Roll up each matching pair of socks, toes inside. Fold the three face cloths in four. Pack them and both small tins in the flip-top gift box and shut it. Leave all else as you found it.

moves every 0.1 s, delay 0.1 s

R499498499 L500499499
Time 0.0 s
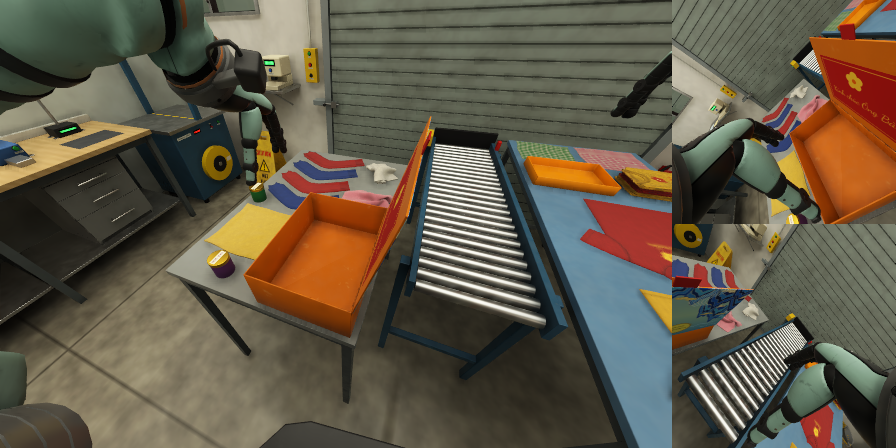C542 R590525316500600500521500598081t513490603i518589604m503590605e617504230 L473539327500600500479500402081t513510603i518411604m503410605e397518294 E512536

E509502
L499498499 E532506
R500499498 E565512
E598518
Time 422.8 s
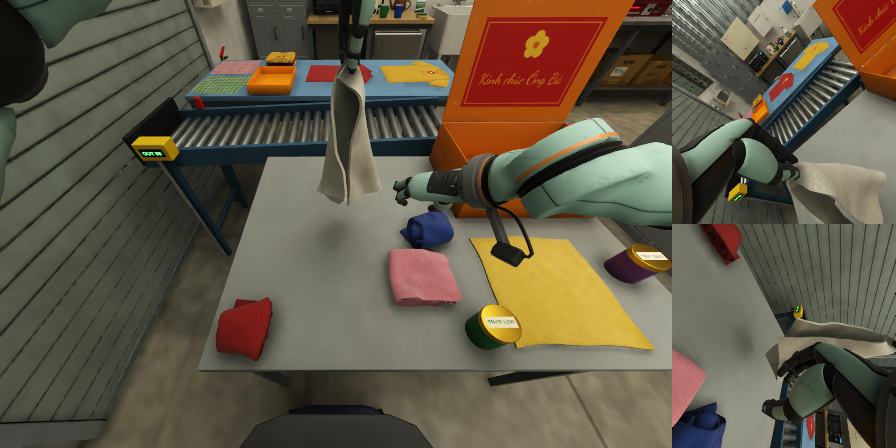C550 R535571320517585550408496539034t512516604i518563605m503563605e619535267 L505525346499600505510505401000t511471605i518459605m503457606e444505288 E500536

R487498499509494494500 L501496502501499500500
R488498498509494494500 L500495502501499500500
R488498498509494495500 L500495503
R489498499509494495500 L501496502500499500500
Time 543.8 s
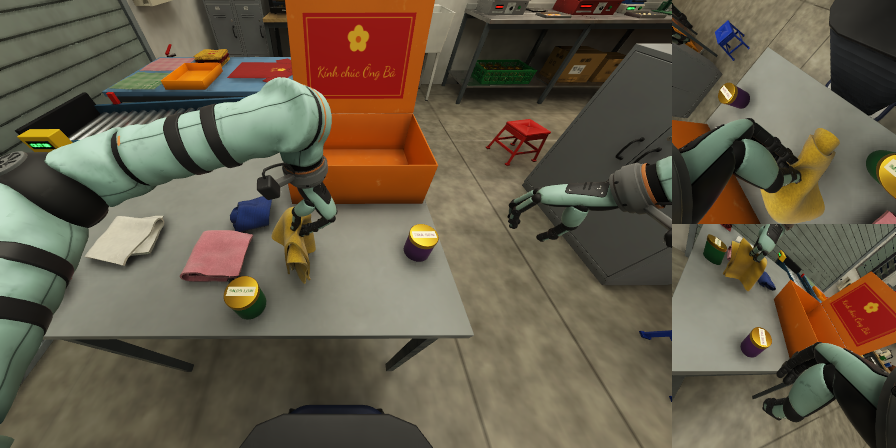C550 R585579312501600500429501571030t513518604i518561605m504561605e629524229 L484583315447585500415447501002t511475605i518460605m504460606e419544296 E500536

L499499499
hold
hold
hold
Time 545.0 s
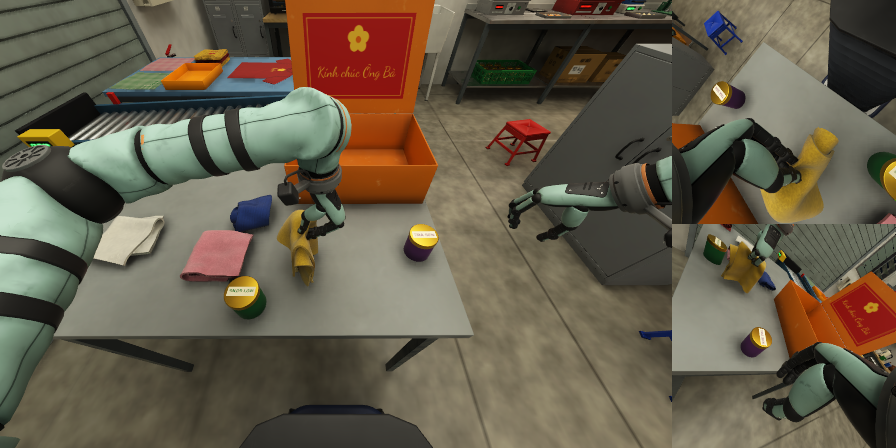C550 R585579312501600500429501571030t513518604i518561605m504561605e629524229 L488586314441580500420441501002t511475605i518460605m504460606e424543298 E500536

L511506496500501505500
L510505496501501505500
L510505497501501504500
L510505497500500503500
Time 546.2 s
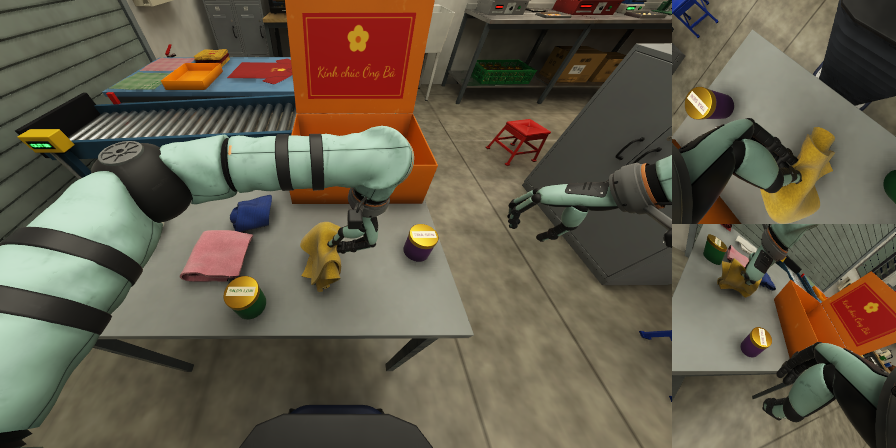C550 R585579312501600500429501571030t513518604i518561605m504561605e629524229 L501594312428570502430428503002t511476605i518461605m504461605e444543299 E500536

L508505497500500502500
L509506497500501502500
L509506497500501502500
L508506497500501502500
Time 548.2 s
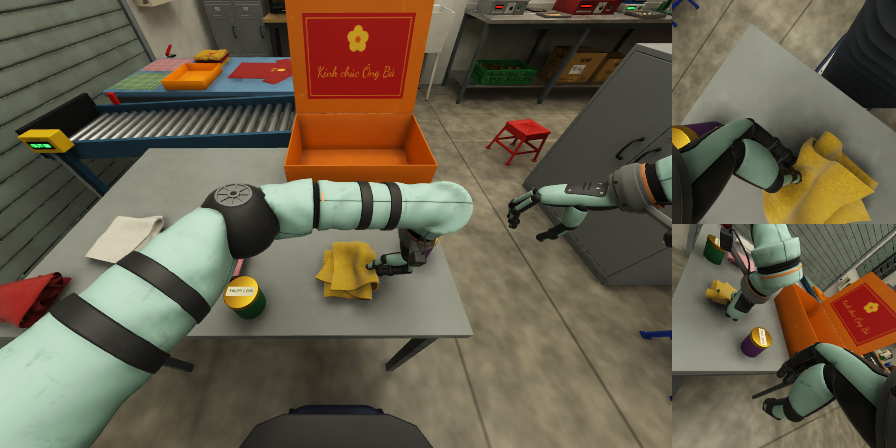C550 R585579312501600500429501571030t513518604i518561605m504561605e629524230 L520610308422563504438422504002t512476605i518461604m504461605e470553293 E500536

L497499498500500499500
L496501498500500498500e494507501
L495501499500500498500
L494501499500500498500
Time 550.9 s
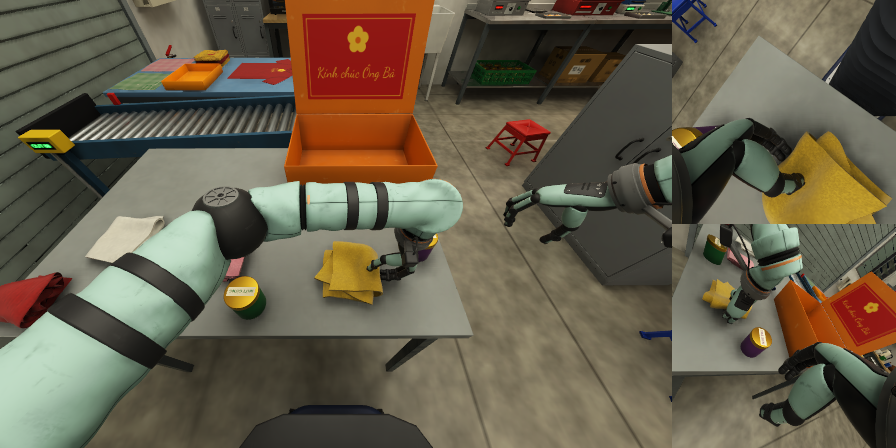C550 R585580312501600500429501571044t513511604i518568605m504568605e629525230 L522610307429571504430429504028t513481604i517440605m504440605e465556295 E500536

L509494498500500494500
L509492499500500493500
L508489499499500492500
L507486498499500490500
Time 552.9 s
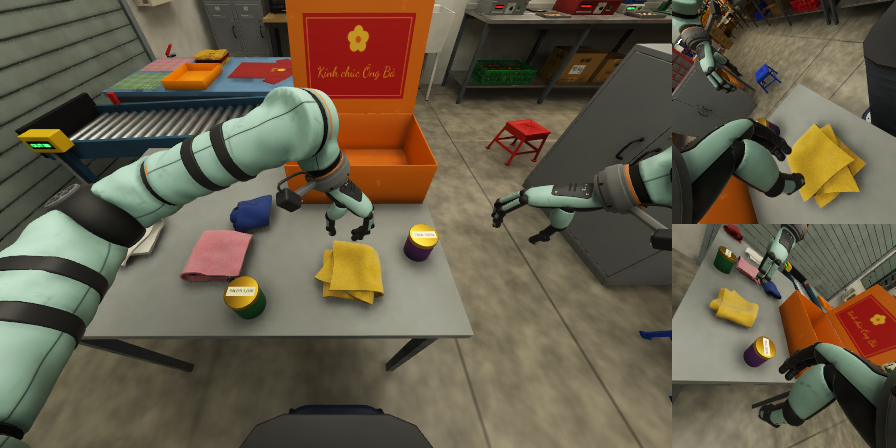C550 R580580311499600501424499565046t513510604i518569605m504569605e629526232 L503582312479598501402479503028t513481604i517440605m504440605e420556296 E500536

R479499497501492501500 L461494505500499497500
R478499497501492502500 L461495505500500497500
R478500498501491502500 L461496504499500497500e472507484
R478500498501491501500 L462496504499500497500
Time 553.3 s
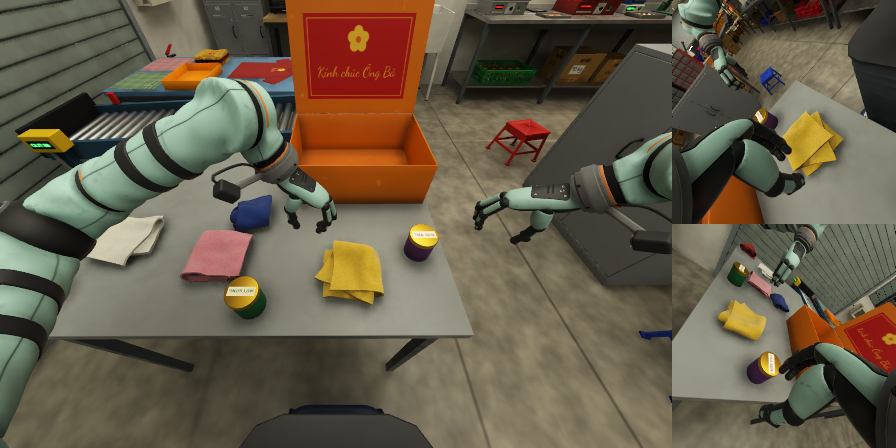C550 R570580311497600502416496554046t513510604i518569605m504569605e629527237 L485579314485599501401485502028t513481604i517440605m504440605e405557290 E500536

R479500498501492501500 L463497504500500497500
R479500498500492502500 L464498504500499496500
R478501498500492502500 L464500504500499496500
R478502498501492502500 L464502504499500496500
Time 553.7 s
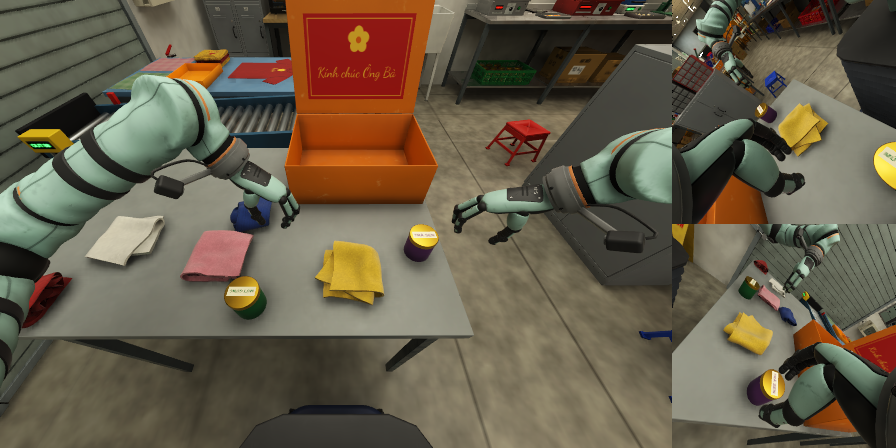C550 R561581311494600502410494543046t513510604i518569605m504569605e629530243 L469579317491600500400491502028t513481604i517440605m504440605e393559282 E500536

R476504498501492502500 L463504504499500495500
R474506498501491502500 L461506504500500495500
R472507498501490503500 L461509504500500495500
R472508498500490503500e491511525 L461511504500499494500e487512480
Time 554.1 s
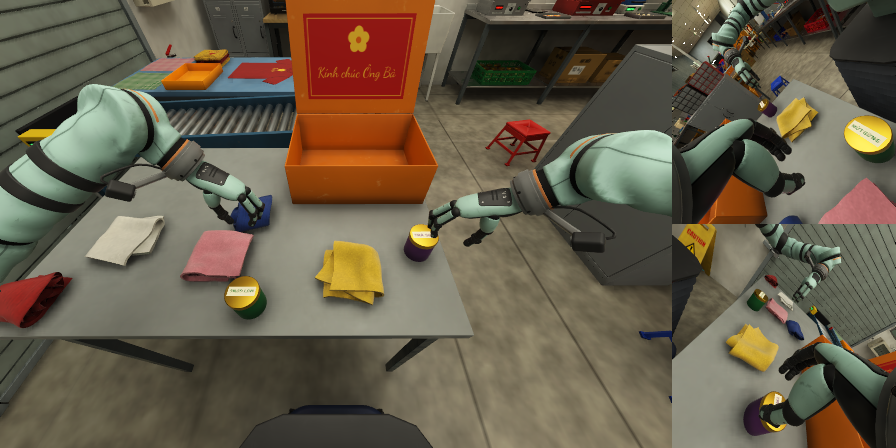C550 R552583310492600503406491532046t513510604i518569605m504569605e627534251 L455580318498600500400498502028t513481604i517440605m504440605e384562272 E500536

R472509498500491502500 L461512504500499494500
R472509498501491502500 L462512504500500495500
R473509498501491503500 L465512503500500496500
R475509498501491503500 L468512503500499496500
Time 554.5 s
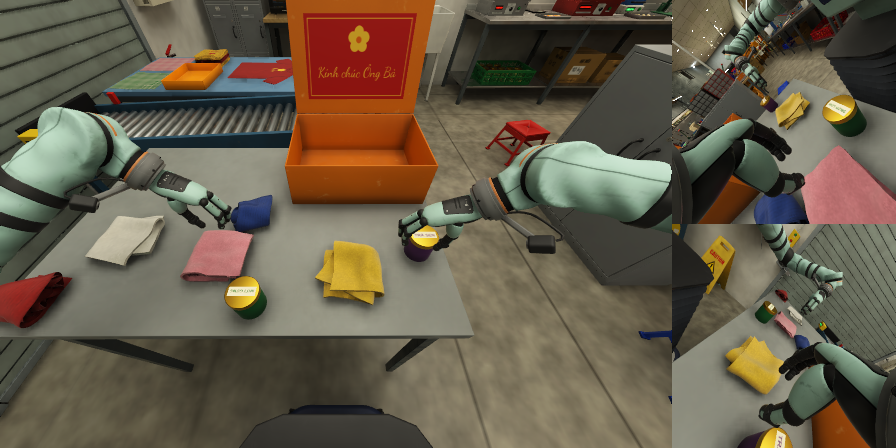C550 R538588310488599501402488516046t513510604i518569605m504569605e623539262 L436586321509600500400509501028t513481604i517440605m504440605e378566262 E500536

R478509498501492502500 L472511503500499496500
R481507499500493502500 L475509502500500496500
R484505499500495502500 L479507501500500497500
R488504498501496501500 L484505501
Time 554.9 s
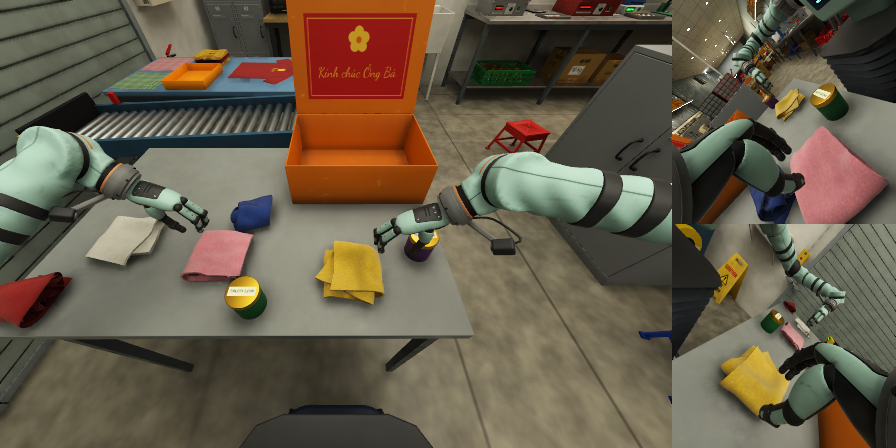C550 R528592309484599500401484504046t513510604i518569605m504569605e618545270 L423592323516599500401516500028t513481604i517440605m504440605e375568257 E500536

R494501498 L492501500500500500500
R498499499500499501500 L498499499
hold
hold
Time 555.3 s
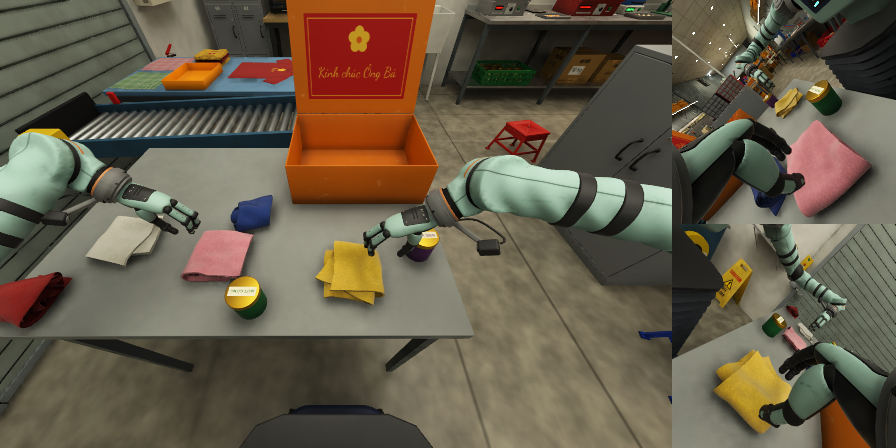C550 R524593309483599500401483500046t513510604i518569605m504569605e616547273 L419593323517599500401517500028t513481604i517440605m504440605e375568256 E500536

hold
hold
R502499499 L501498499
L502498499
hold
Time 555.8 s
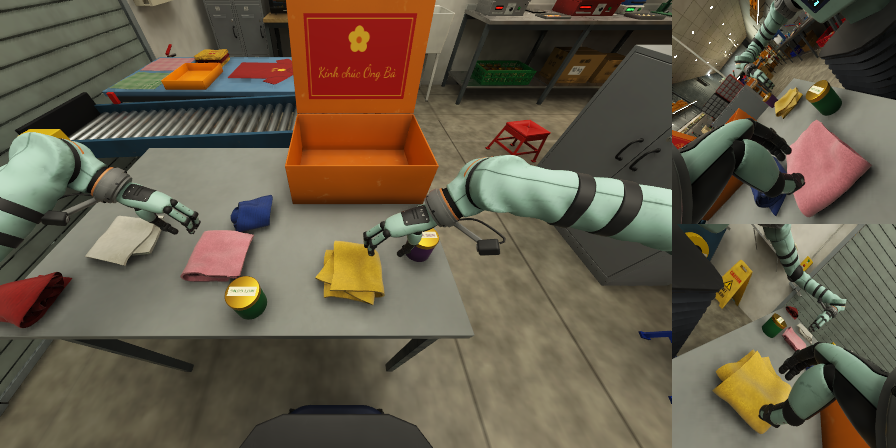C550 R524593309483598500402483500046t513510604i518569605m504569605e616547273 L419593323517599500401517500028t513481604i517440605m504440605e375568256 E500536

hold
hold
R500503499 L499503499500500499500t500507500i500494500m500494500
R499508500500501502500 L498509498500500498500t500509500i500491500m500491500
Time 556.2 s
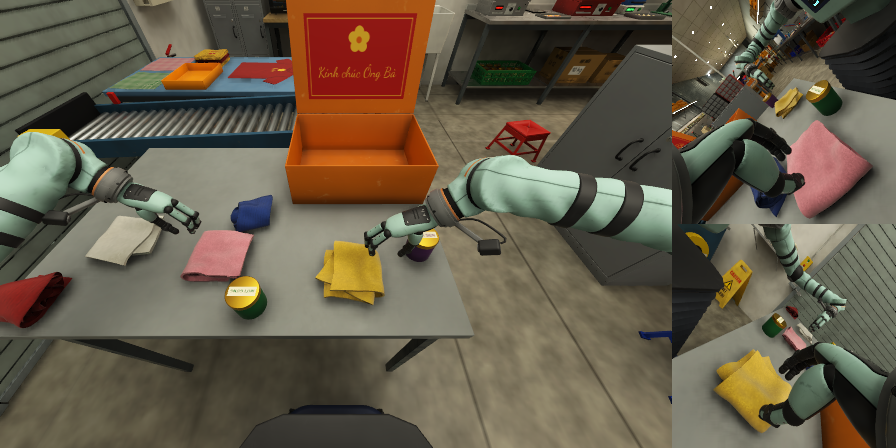C550 R524594309483598500402483500046t513510604i518569605m504569605e616547272 L419594323517599500401517500028t513481604i517440605m504440605e375568256 E500536

R498512500500501503500 L497512498500500497500
R497514500500501503500 L496514498500500497500
R497515500500501503500 L495515497500500497500
R498516500e498510502 L496515498
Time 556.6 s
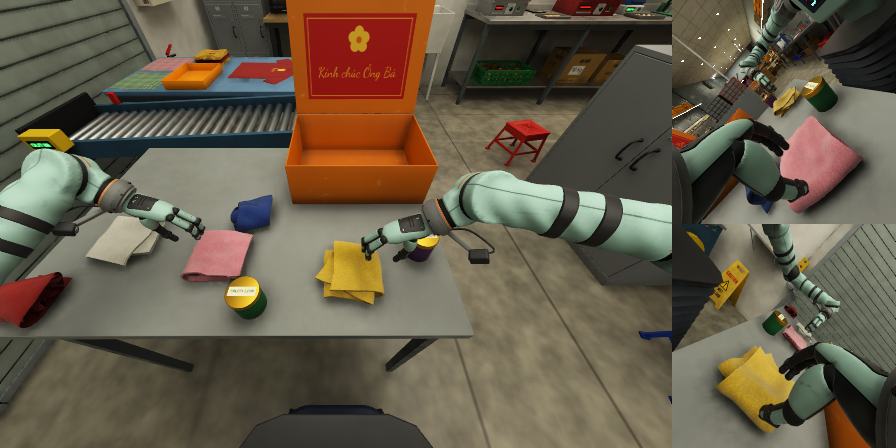C550 R523599310479598499402479501046t513510604i518569605m504569605e616552273 L418599323521598499402521500045t513489604i518432605m504431605e376572255 E500536

R498514500501500502500e497509502 L498514498500500498500
R498513500 L499512498
R499511499 L499510498
R500510499 L500510499
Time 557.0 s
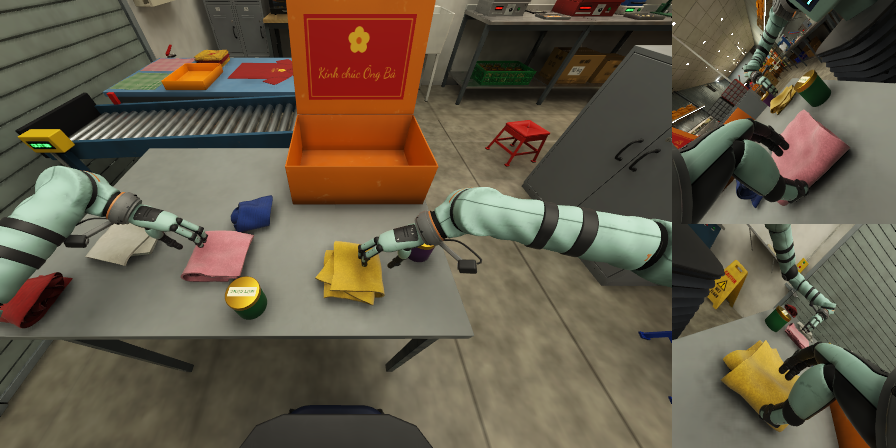C550 R522606310476597500403476501046t513510604i518569605m504569605e615556273 L416606322524597499403524500046t513490604i518432605m504431605e376576254 E500536

R500509499 L501509499
R500509499 L502508499
R500508499 L502507499
R500507499 L501506499
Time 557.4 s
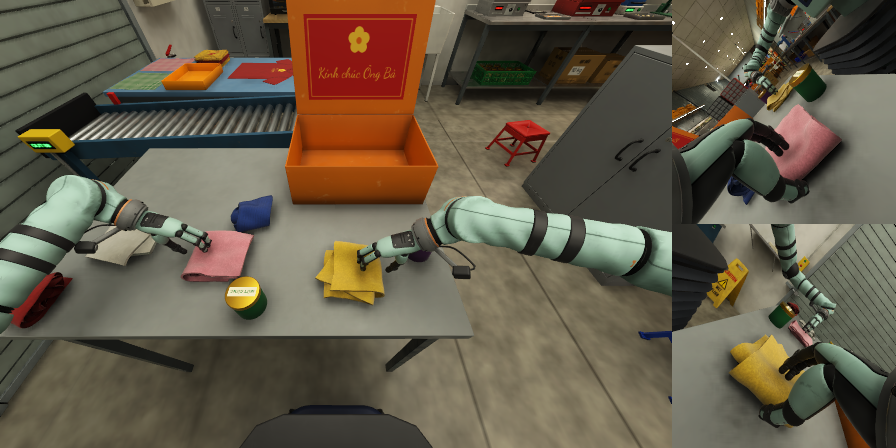C550 R522611310476597500403476501046t513510604i518569605m504569605e614559273 L417611322524597499403524500046t513490604i518432605m504431605e377579254 E500536

R500505499 L500505499
R500503499 L501504499
hold
hold
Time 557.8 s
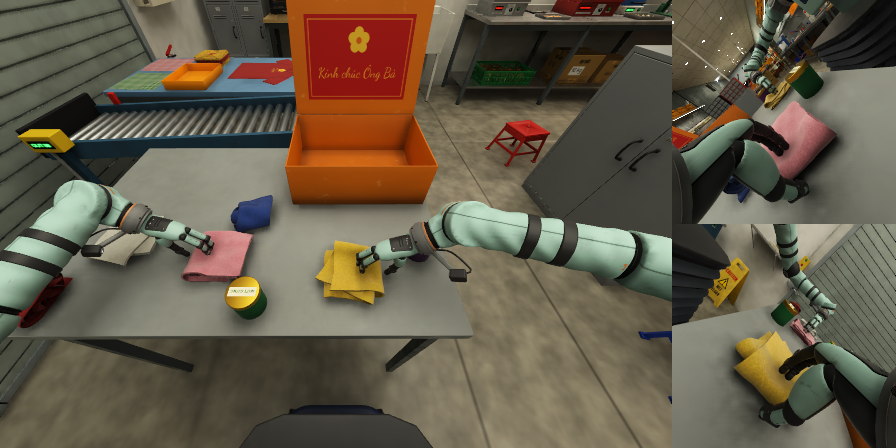C550 R522614310476597500403476501046t513510604i518569605m504569605e614561273 L417614323524597499403524500046t513490604i518432605m504431605e378580254 E500536

hold
Rt500506500i500495500m500495500 Lt500494500i500505500m500505500
hold
Ri500495500 Li500505500m500505500
Rt500504500i500495500m500495500 Lt500496500i500505500m500505500
R500500499t500504500 L500499499t500496500m500505500
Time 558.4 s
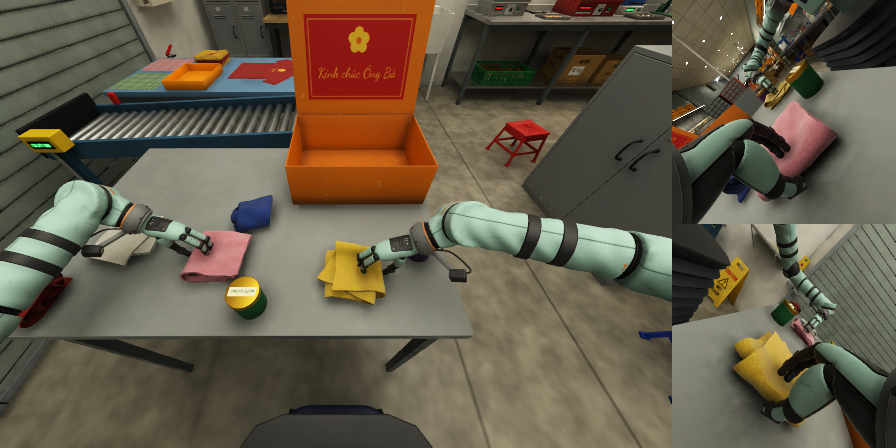C550 R522614310476597500403476501037t513515604i518564605m504565605e614561273 L417614323524597499403524500036t513485604i517436605m504435605e378580254 E500536

Ri500496500m500496500 Li500504500m500505500
Rt500504500i500496500m500496500 L501500499t500496500i500504500m500505500
R501499499t500504500i500496500m500495500 Lt500496500i500504500m500505500
Rt500504500i500496500 Lt500496500i500504500m500506500
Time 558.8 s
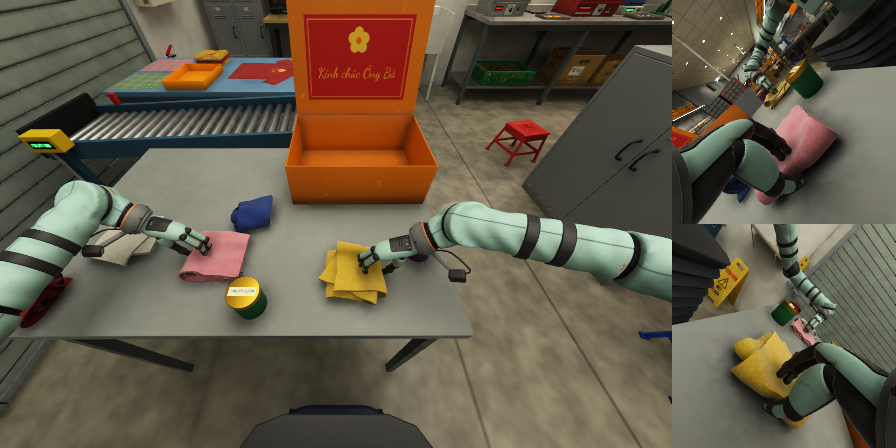C550 R521614310476597500403476501030t513518604i518561605m504561605e614561273 L417614323524597499403524500029t513481604i517440605m504440605e378580254 E500536

R500500499t500504500i500495500m500495500 Lt500496500i500504500m500506500
Rt500504500i500495500m500495500 Lt499496500i500504500m500506499
Rt500505500i500495500m500495500 Lt499496500i500504500m500507499
Ri500494500m500494500 Lt500495500i500505500
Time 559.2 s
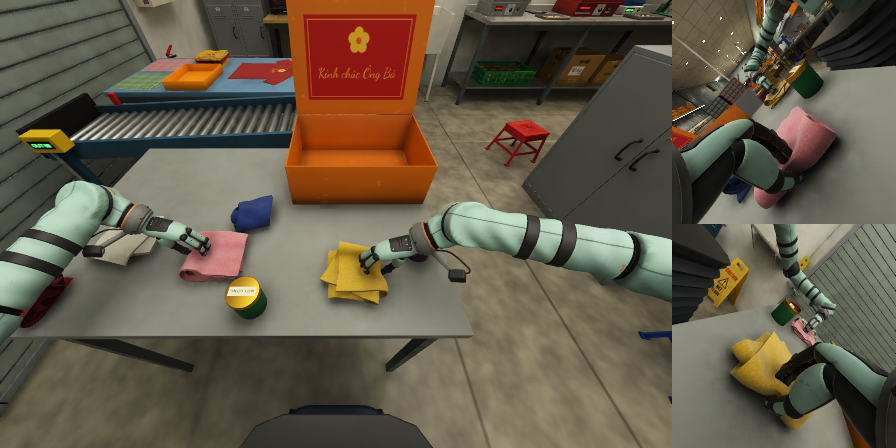C550 R521614310476597500403476501023t513522605i518557605m503558605e614561273 L417614323524597499403524500020t513477605i517444605m504445606e378581254 E500536

Rt499506500i500494500m500494500 Lt500495500i500505500m500506500
Rt499506499i500493499m500493499 Lt500494500i500506500m500506500
Rt500507499i500491499m500497498 L500500499t500493500i500507500m500507499
Rt500502499 Lt500497499i500508499m500502498
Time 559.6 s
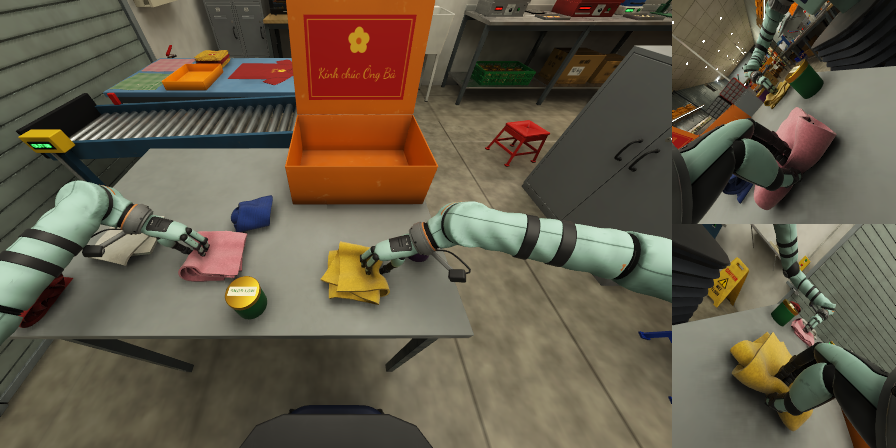C550 R521614311476597500403476501016t513525605i518552606m503555607e614561274 L417614323524597500403524500014t513475605i518447606m504449607e378581254 E500536

R501500499t500503499i500496499m500496499 L500500499i500509499
Rt501518494i499487494m500491497 Lt502479493i499514495m500510496
Rt504532486i498478489m501486495 Lt504464484i498523489m500515494
Rt505539478i498473485m501484493 L500499499t506456475i498529483m501518492
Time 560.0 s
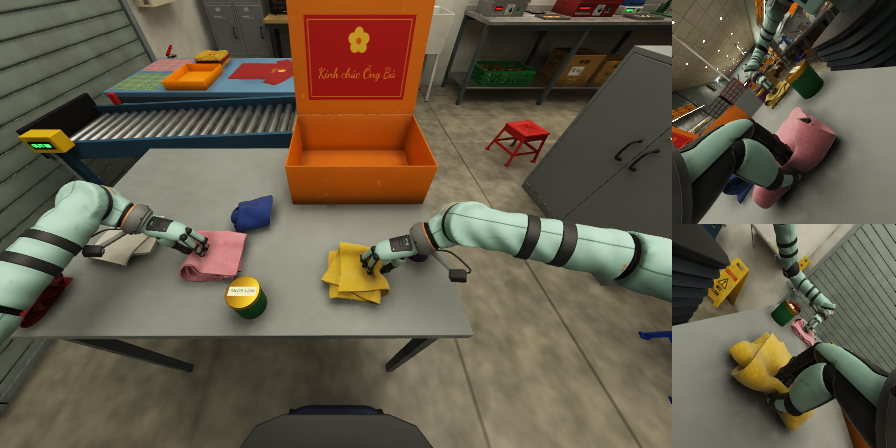C550 R521614310476597500403476501012t513527604i518549606m503552606e614561273 L417614323524597500403524500011t513474605i518451607m504450606e378580254 E500536

R501500500t505535479m501486493
Rt504535479m500486493 Li497527484
Rm500486493 Lt507459475i498528484
Ri498473485 Lm504515492
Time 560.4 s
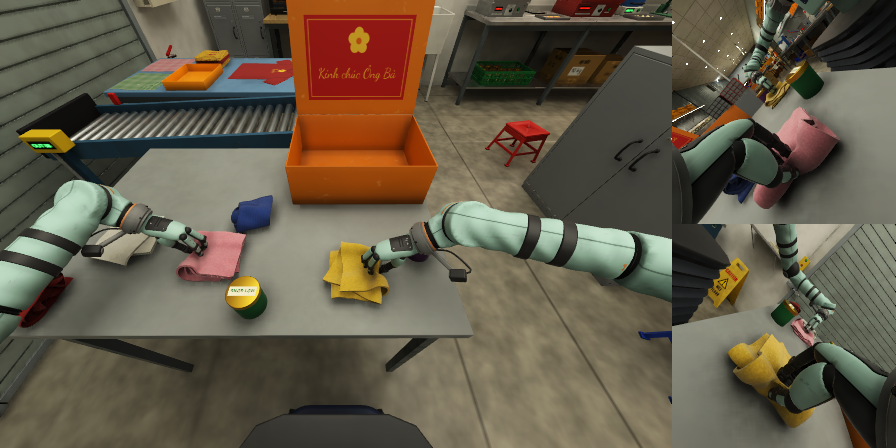C550 R522614311476597500403476501005t514531604i518548605m503550605e614561274 L417614323524597500403524500005t512471605i518452606m500454606e378580254 E500536

R500500500500501500500t504535478m501485493
Lt507458475
Lm503516491
R501500499t505536478i498473485 L500500499
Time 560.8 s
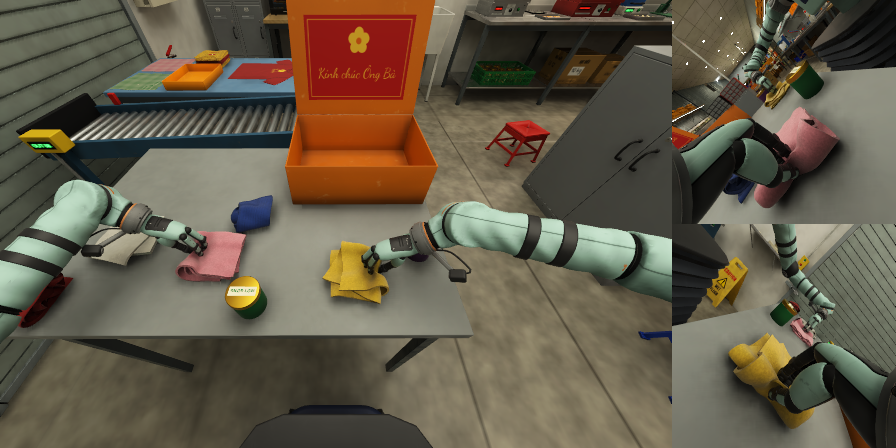C550 R521614311476597500403476502005t514531604i518547605m505549605e614561273 L417614323524597500403524500005t512470605i518452606m502453606e378580254 E500536

Li498529483
Ri498472485
hold
L500501499
Ri498472484m499485493
hold
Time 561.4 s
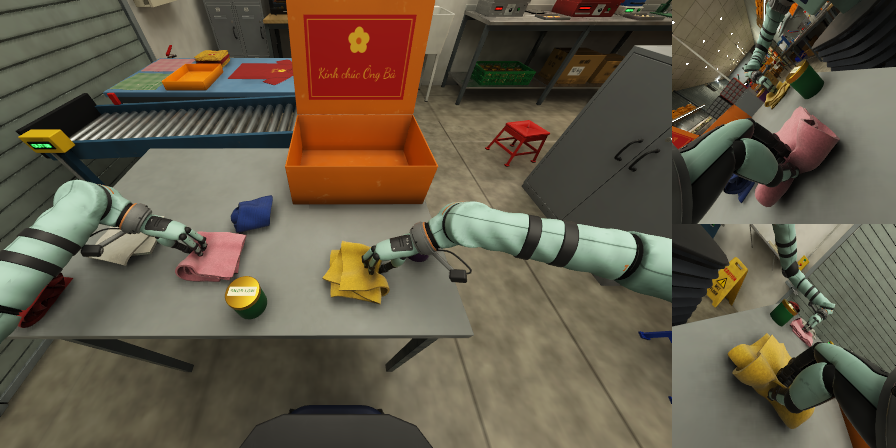C550 R522614310476597500403476502004t514531604i518547606m505549605e614561273 L417614323524597500403524500005t512470605i518452606m503453606e378580254 E500536

Rt505537477 L500500499
Rt505538477i498471484
L500501499
Ri498471483
Rt505539476m503486493
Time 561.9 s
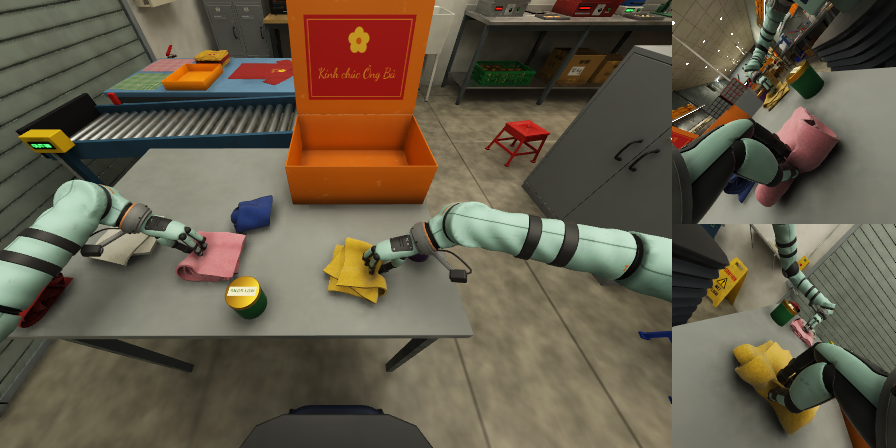C550 R522614310476597500403476502004t514530604i517546606m501547605e614561273 L416614323524597500403524500005t512470605i518452606m503453606e378580254 E500536

hold
hold
hold
hold
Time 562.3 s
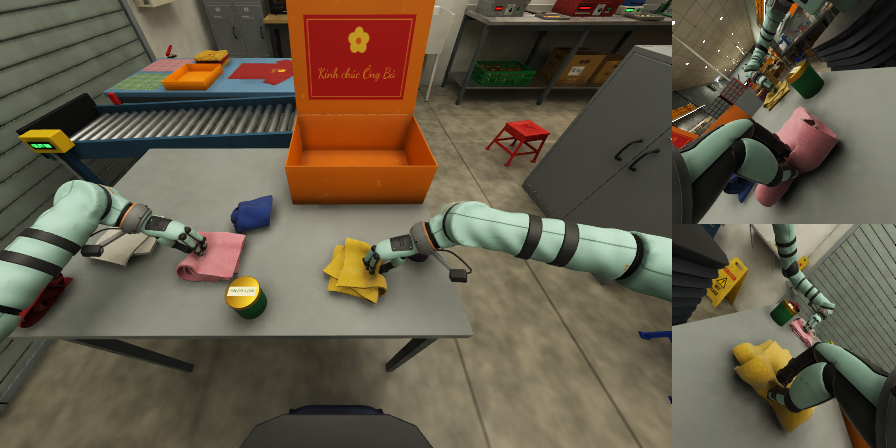C550 R522614311476597500403476502003t515531604i518546606m508546605e614561273 L416614323524597500403524500005t512470605i518452606m503453606e378580254 E500536

R500497499 L501497499500500500500
R499493499500499501500 L502492499
R498489499 L502489498500500499500
R498486499500500501500 L502486498
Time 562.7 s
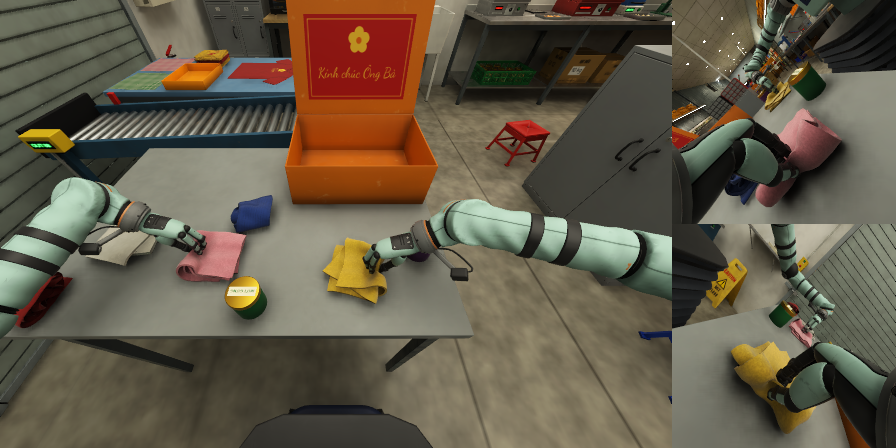C550 R521612310475597500403475501003t515531604i518546606m508546605e614560273 L417612323525597499403525500004t512470605i518452606m503453606e378580254 E500536

R498484498 L502484498501500499500
R499484498500500502500 L503483498501500498500
R499484499 L503483499500500498500
R498484499500500501500 L503484499
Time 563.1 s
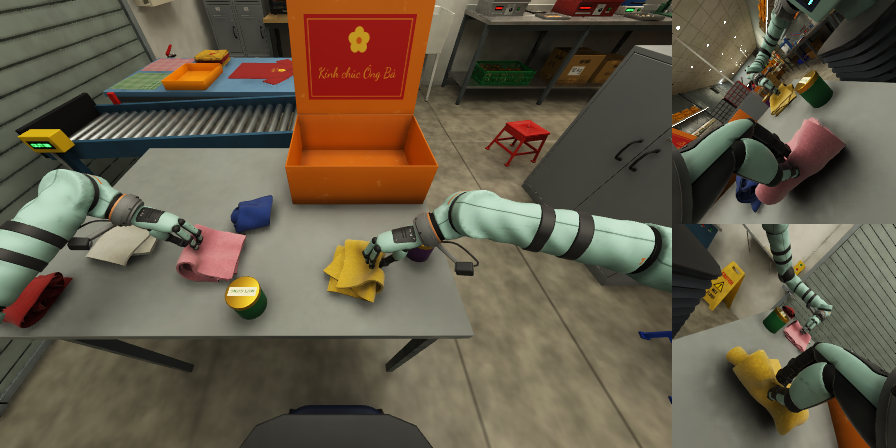C550 R521606310474596500404474502003t515531604i518546606m508546605e615558273 L418606322526596500404526500004t512470605i518452606m503453606e377577253 E500536

R498485499500500501500 L503485499500500499500
R499487499500500502500 L502487499500500498500
R499489499 L502489498
R499491499 L501491498500500499500
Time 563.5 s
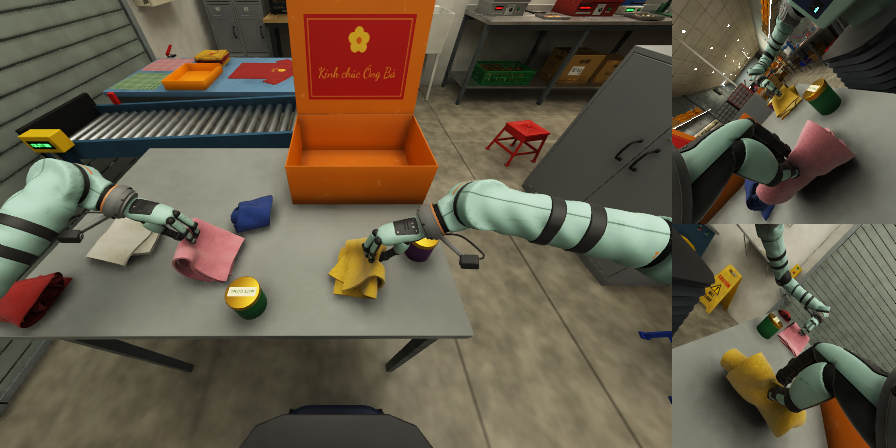C550 R520600310471596500404471502003t515531604i518546606m508546605e615556273 L419600322528596500404528500004t512470605i518452606m503453606e376575254 E500536

L501494499
hold
hold
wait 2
R500494499 L501494499500499500500
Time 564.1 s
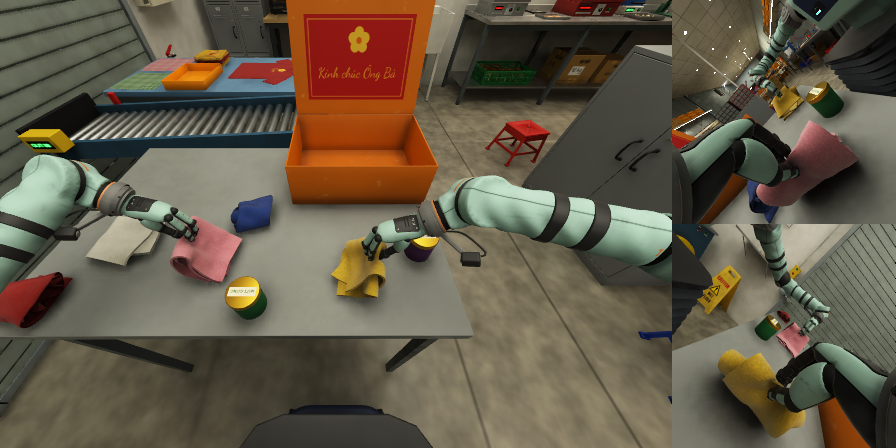C550 R519598310471596500404471502003t515531604i518546606m508546605e615555273 L419598322529596500404529500004t512470605i518452606m503453606e376574254 E500536

R499489499500501501500 L502489499
R499486499 L503485499500499499500
R499484499500501501500 L504483499500498499500
R499482499500502501500 L504482499500498499500
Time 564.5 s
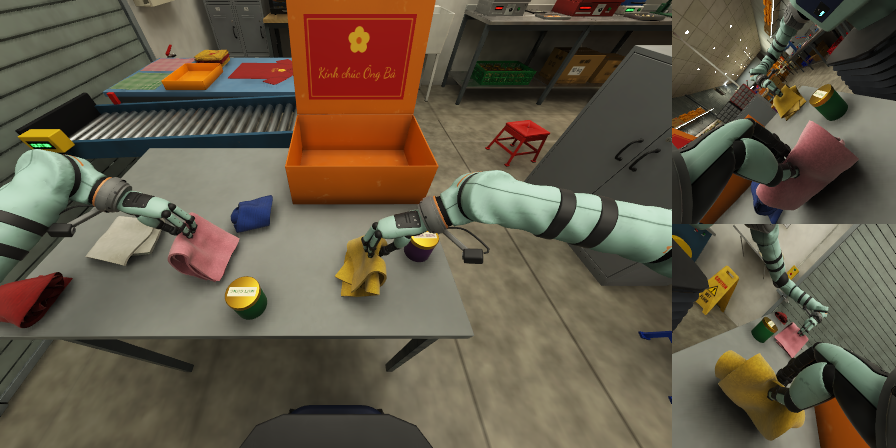C550 R519595310470596500404470503003t514531604i518546606m508546605e615553273 L420595322530596500404530499004t512470605i518452606m503453606e375572254 E500536

R498481500501502501500 L504481499500498499500
R498481500501502501500 L504481498500498498500
R498481500500502501500e500489501 L504481499500498498500
R498482499500502501500 L503482499
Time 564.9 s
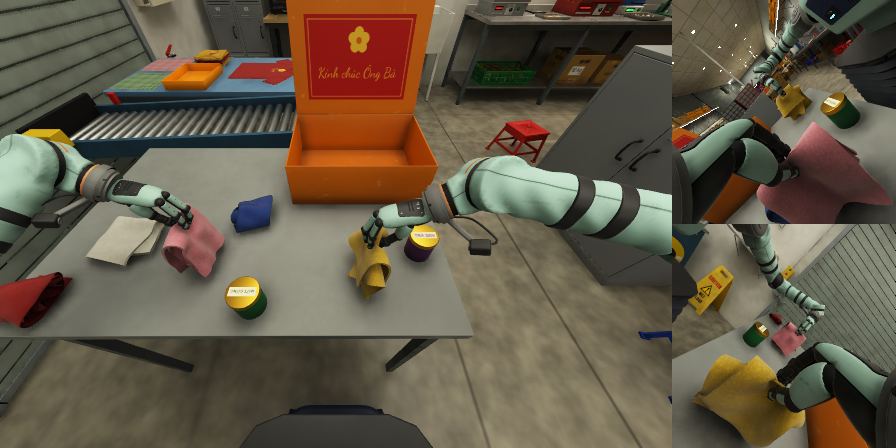C550 R518587311469595502405469505003t514531604i518546606m508547606e616549273 L421587322531595501405531496004t512469605i518452606m503453606e374569254 E500536

R498484499 L503484499501499499500
R499487499500501501500 L503487499501498499500
R500490499 L502490499
R500494499 L502494498
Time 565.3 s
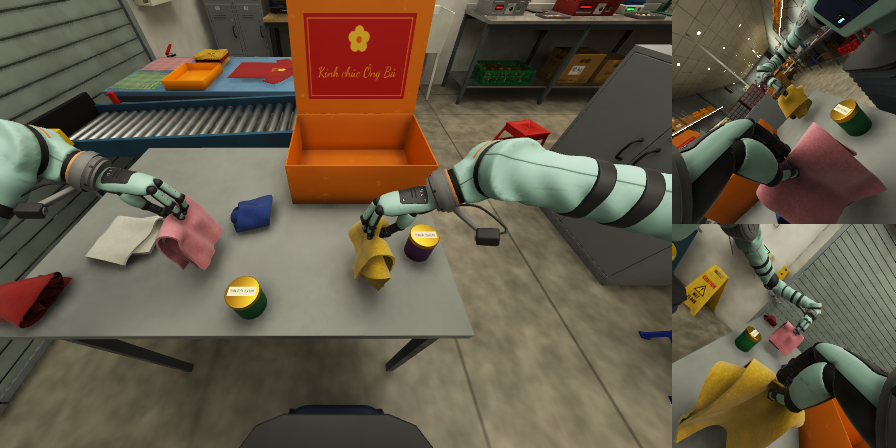C550 R517580311468595502406468508003t514531604i518546606m508547606e616545273 L423580322532595503406532494004t512469605i518452606m503453606e373566254 E500536

hold
hold
L500498499
hold
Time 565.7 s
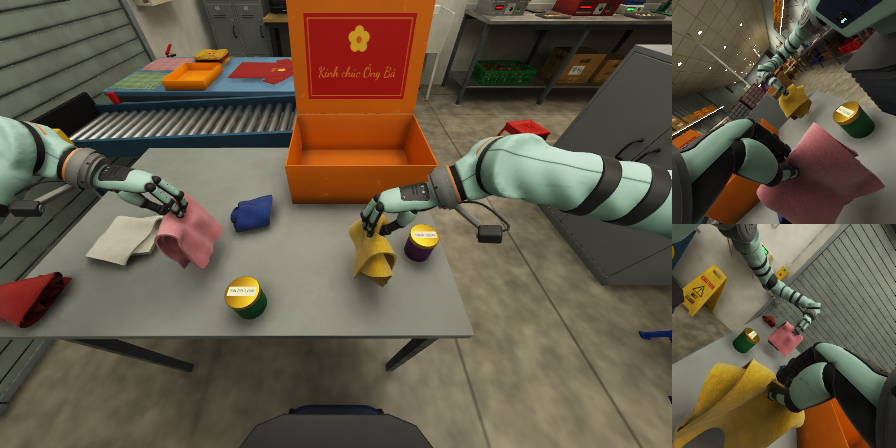C550 R517579311468595503406468508003t514531604i518546606m508547606e616545273 L423579322532595503406532493004t512469605i518452606m503453606e373566254 E500536

hold
hold
hold
hold
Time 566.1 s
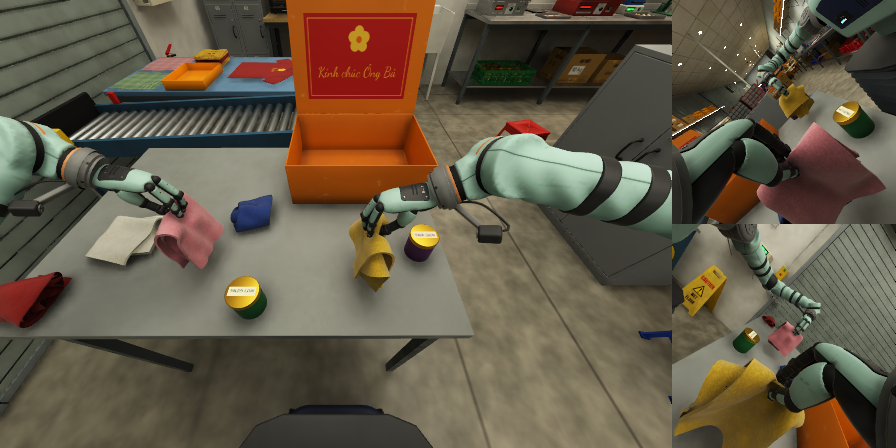C550 R517579311468595503406468508003t514531604i518546606m508547606e616545273 L423579322532595503406532494004t512469605i518452606m503453606e373566254 E500536

hold
hold
hold
hold
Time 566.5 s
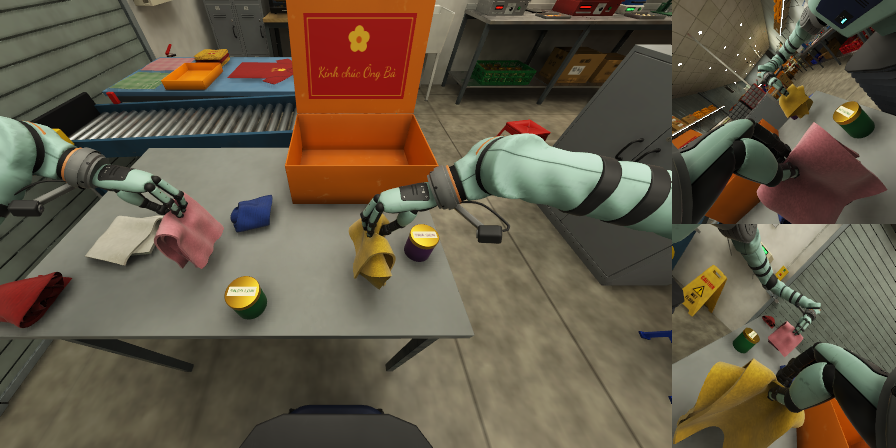C550 R517579311468595503406468508003t514531604i518546606m508547606e616545273 L423579322532595503406532494004t512469605i518452606m503453606e373566254 E500536

hold
hold
hold
hold
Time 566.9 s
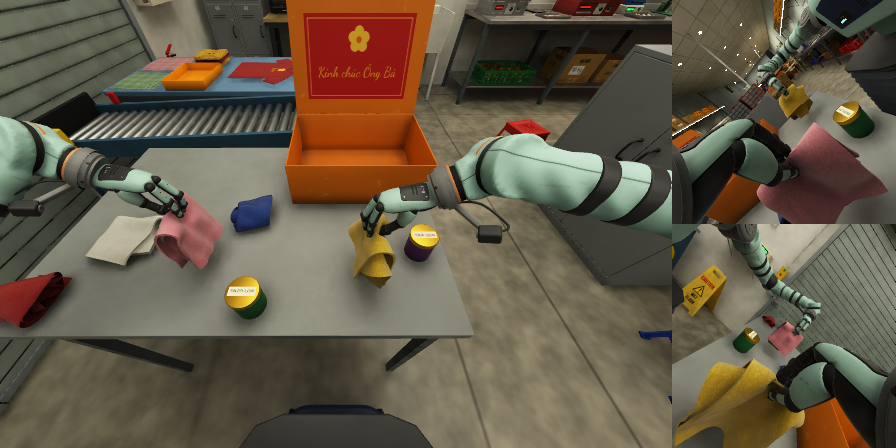C550 R517579311468595503406468508003t514531604i518546606m508547606e616545273 L423579322532595503406532494004t512469605i518452606m503453606e373566254 E500536

hold
hold
hold
hold
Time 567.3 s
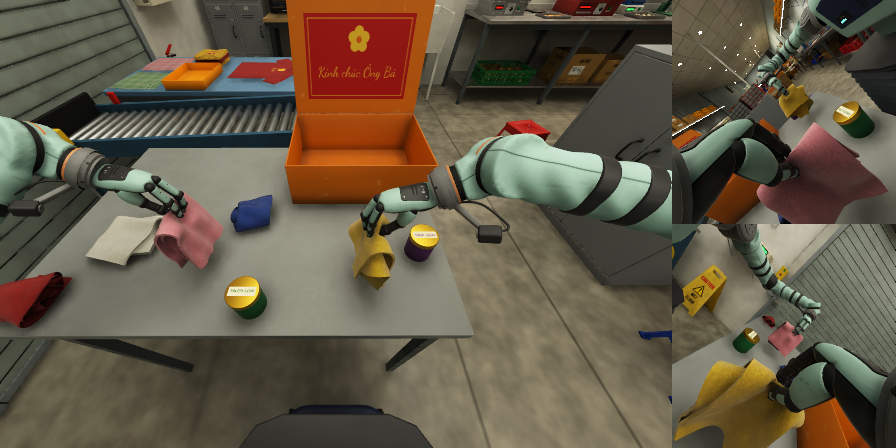C550 R517579311468595503406468508003t514531604i518546606m508547606e616545273 L423579322532595503406532494004t512469605i518452606m503453606e373566254 E500536

hold
hold
R501495501499503501500 L503496500500497500500
R501492503498505501500 L505493501500495500500
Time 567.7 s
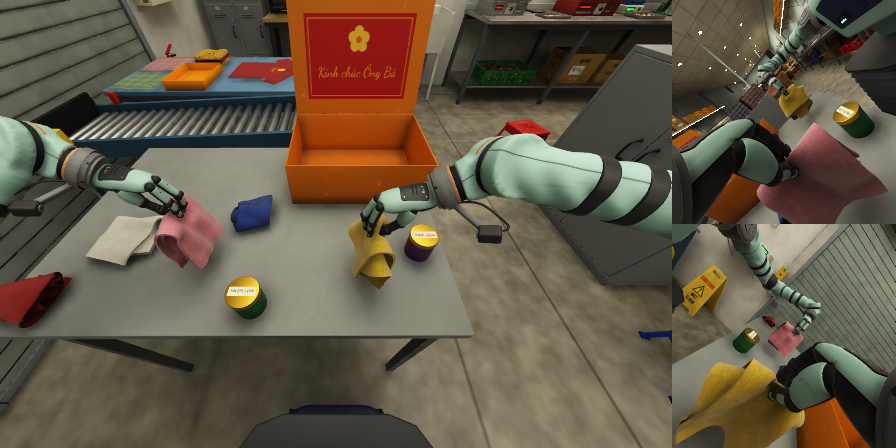C550 R517579311468595503406468508003t514531604i518546606m508547606e616545273 L423579322532595503406532494004t512469605i518452606m503453606e373566254 E500536

R501491504497506500500 L506490501500494500500
R501490505496508500500 L507489501500492500500
R501488506496509501500 L508489501500491500500
R501488506496509501500 L508488501500491500500
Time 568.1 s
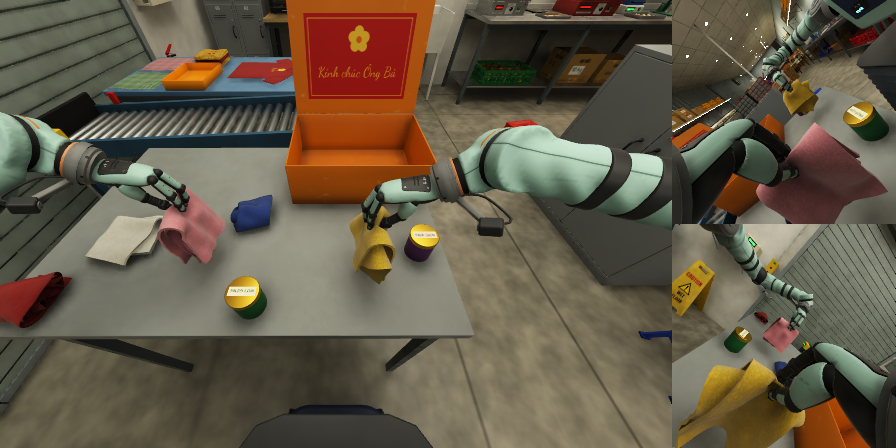C550 R517576313468595501407468518003t514531604i518546606m508547606e616542272 L425576323532595506407532484004t511469605i518452606m503453606e373564253 E500536

R501487506496510501500 L509487502500490500500
R502487507496510501500 L510487502500489500500
R502486507496510501500 L510487502500489500500
R501486507496511501500 L510487502501489500500
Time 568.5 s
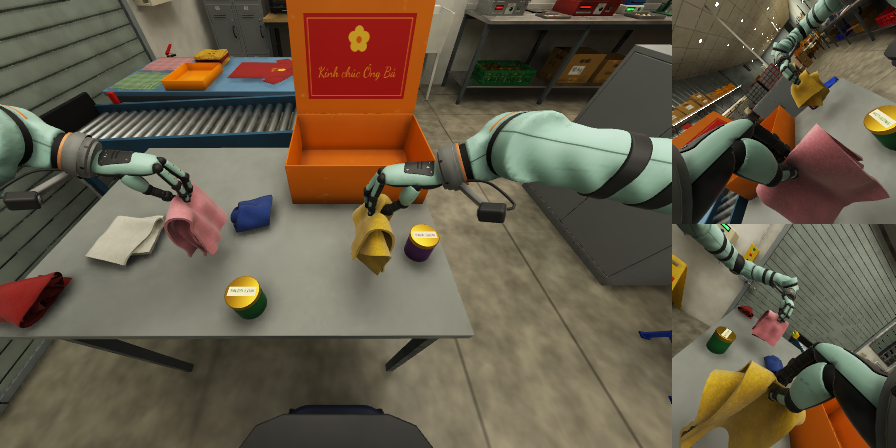C550 R517571316466594500411468534003t513531604i518546606m508547606e616538272 L429571325530595510410531470004t511469605i518452606m503452606e371562252 E500536

R501486507495511501500 L510487503501489500500
R502486508495511501500 L510487503500489500500
R502487508495510502500 L510487503500489500500
R501488507496510502500 L511488503500489500500
